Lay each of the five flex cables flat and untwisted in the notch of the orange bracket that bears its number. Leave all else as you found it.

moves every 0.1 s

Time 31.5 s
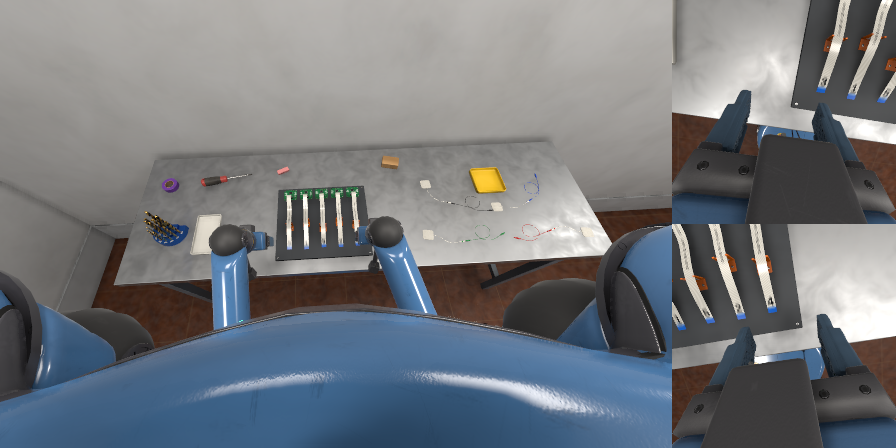C565 R524680324498593536600500505070e556647232 L437680319498593536600500505070e444646221

hold
hold
hold
hold
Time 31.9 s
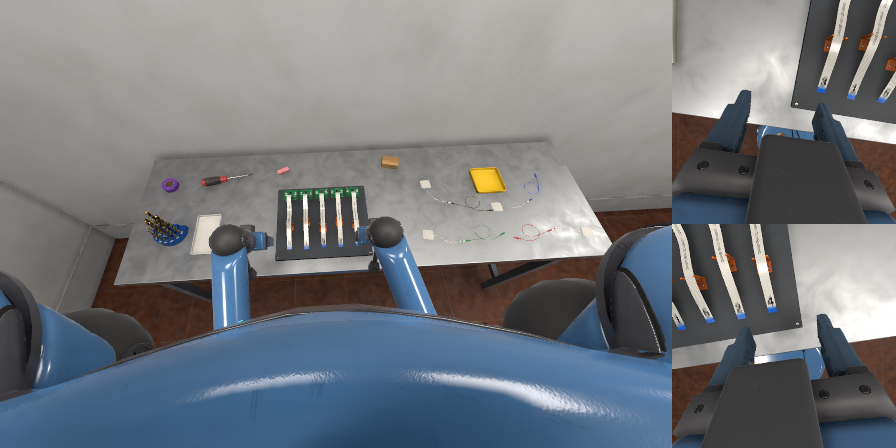C565 R524680324498593537600500505070e556647232 L437680319498593536600500505070e444646221

hold
hold
hold
hold
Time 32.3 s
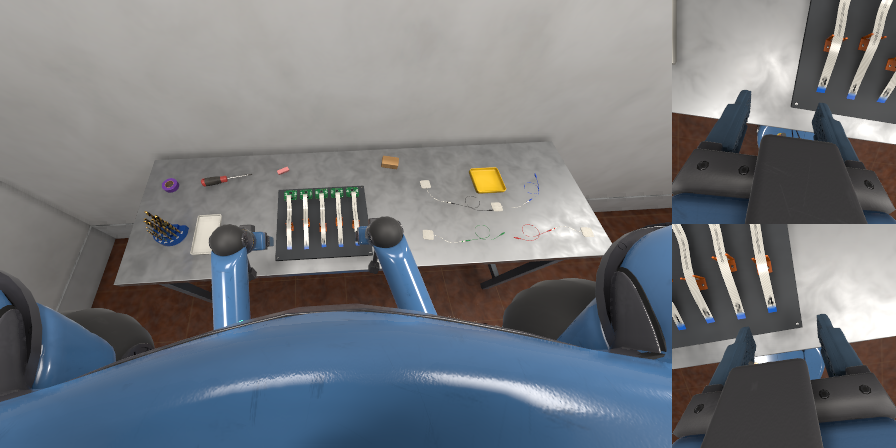C565 R524680324498593537600500505070e556647232 L437680319498593536600500505070e444646221

done
